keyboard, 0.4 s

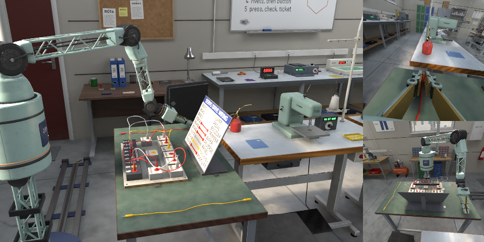R 82 731 1967, 85 49 19, 22 0 -98, 10. Base. Camera 1556, 0 34 94, 100 0 0

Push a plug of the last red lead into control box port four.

> a11 r43 s19 e1 j3 x10
